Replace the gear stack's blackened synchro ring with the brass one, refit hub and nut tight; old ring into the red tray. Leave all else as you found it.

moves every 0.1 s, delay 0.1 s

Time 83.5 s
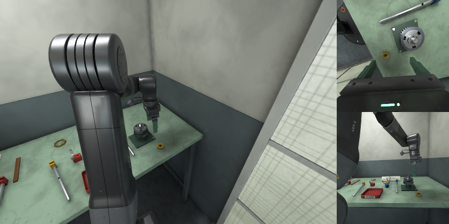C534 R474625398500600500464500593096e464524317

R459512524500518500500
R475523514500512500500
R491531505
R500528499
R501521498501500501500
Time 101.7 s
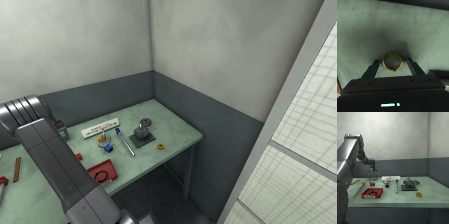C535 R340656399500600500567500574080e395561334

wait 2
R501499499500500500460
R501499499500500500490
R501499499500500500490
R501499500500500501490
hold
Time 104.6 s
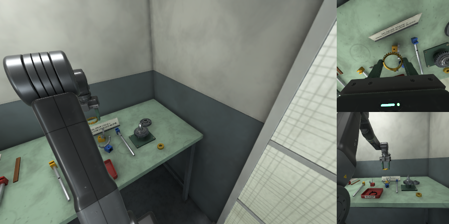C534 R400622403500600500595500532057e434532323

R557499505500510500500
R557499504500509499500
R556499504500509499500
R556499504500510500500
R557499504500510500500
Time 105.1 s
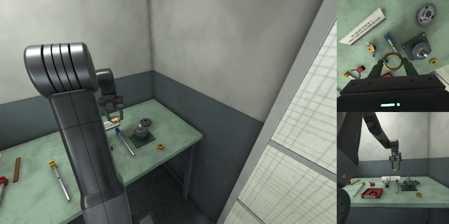C534 R430622406500600500599500515057e447528322

R556500504500510499500
R554504504500510499500
R548511503500509499500
R530525502501506500500
R511537500
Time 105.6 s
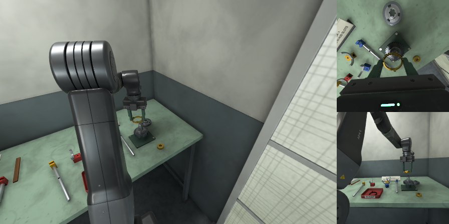C534 R458626408500600499600500497057e457527324

R500536499500500499500
R499527498
R499514498
hold
hold
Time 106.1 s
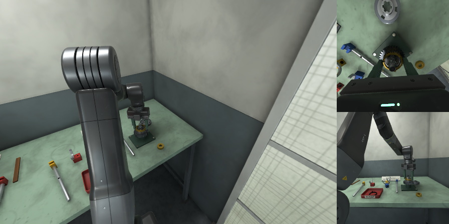C534 R458640408500600500600500497057e457531330

hold
hold
R499499499
hold
R499499498
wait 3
R500500499
R500502499
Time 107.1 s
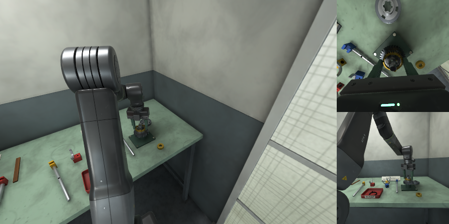C534 R458640408500600500600500497057e457531330

R500503499
R500503499
R500505499
R500506499
R500505499
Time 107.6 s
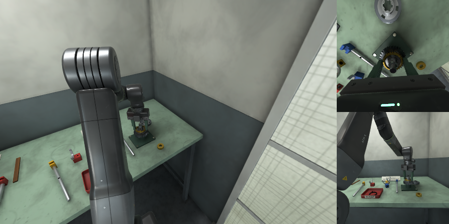C534 R458642408501600499600499497057e456532331

hold
hold
R500500499500500500517
hold
hold
hold
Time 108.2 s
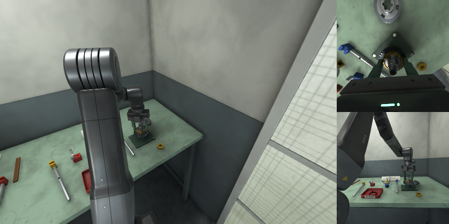C534 R458643408500600500600500497057e456532332

hold
hold
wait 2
R500484498
R500468500500500500522
R500460508
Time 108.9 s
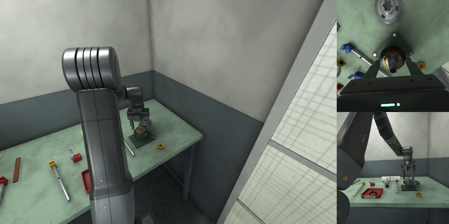C534 R458639408500600500600500497074e457531331

R500463520
R501474533
R501485542
R501496547
R501504547
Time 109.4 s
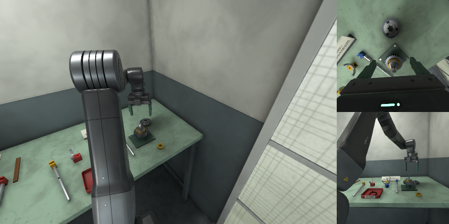C534 R458625424500600499600500497096e457534335

R501516542501500500500
R501526536
R500535525
R500540515
R500535506
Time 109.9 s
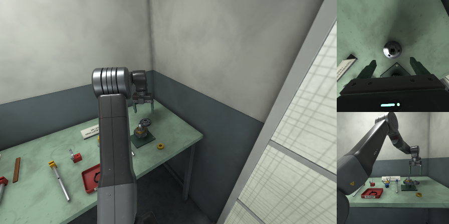C534 R459638443500600499600500497096e456549354

R500526502
R499513500
hold
hold
hold
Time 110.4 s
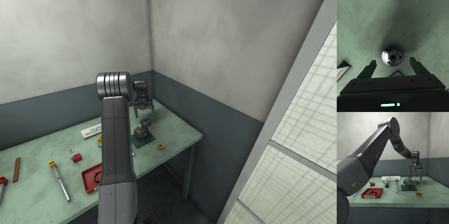C534 R459647444500600500600500497096e455554358

R500511498
R501522498
R501525498
R500520498
R499513498
R499507499
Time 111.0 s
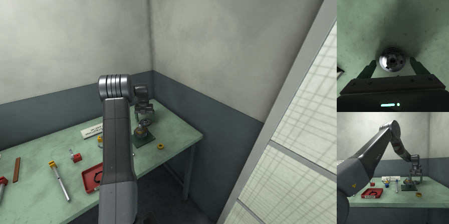C534 R459657444500600500600500497096e455557361

R500502499
hold
R500499499500500500460
R500499499500500500460
R500499499500500500460
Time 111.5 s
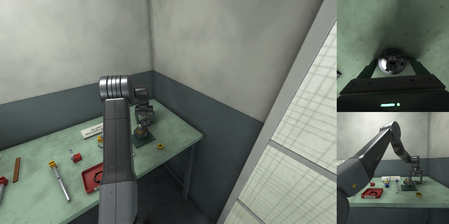C534 R459659444500600500600500497096e455558361

hold
R499499499500500500460
R499499499500500500490
R499499499500500500490
R500499499500500500490
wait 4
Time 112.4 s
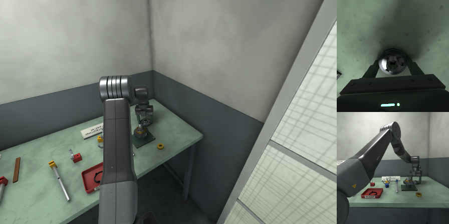C534 R459659444500600499600500497077e455558362

R499499498
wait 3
R500494499
R500487499500499500500
R500470499501492500500
R500456497501485500500
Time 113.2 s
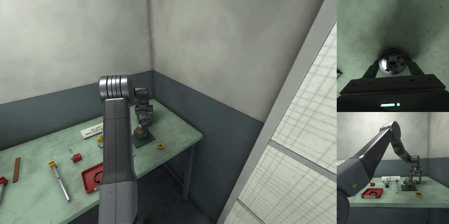C535 R457654444500600499600500497077e452554361

R500445494501482500500
R499444489500481500500
R499447480500481500500
R499455470500481500500
R499471458500481500500
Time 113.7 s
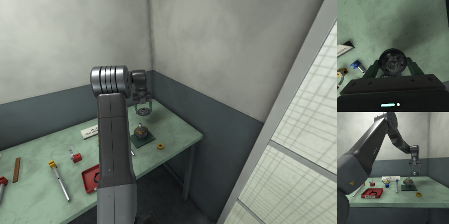C535 R457629440500600500596500528077e453543351

R499487449500481500500
R498496445500481500500
R498499447499481500500
R499506460499482500500
R500511475500483500500
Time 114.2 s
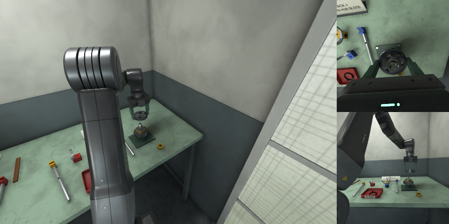C534 R458625414500600500580500560077e458530329

R500509488500489500500
hold
R500498498
hold
hold
R499499499
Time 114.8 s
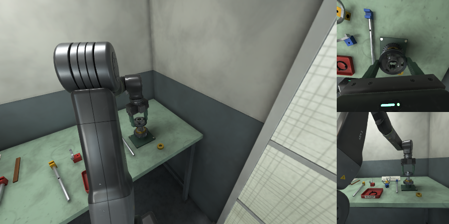C534 R458629408500600500569500572077e458528325

R499502499
R500510499
R500516499
R500519499
R500518498
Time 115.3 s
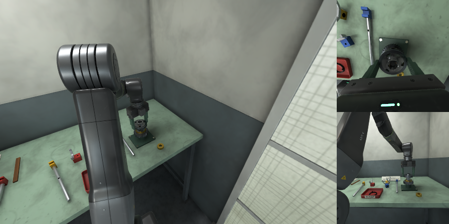C534 R458635408500600500569500572077e457529327

R500514499
R499508499
R500503498
hold
hold
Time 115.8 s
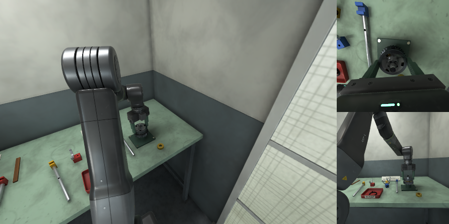C534 R458641408500600500569500572077e457531330

R500500499500500500516
hold
hold
hold
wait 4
R500493498
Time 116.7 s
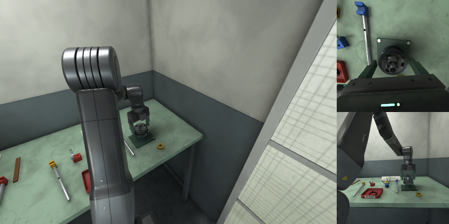C534 R458641408500600500569500572093e457531331

R500485498
R500475499
R502469498500499500466
R514469490500493500500
R527474482500486500500
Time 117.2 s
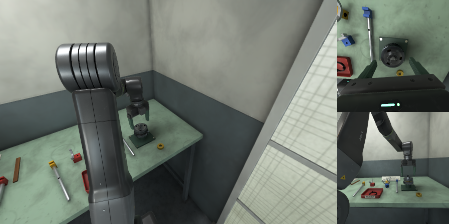C534 R459630407500600500568500574093e458529326

R538485475500483500500
R543497473500482499500
R542511473500482499500
R538523476500482500500
R528536482500482500500
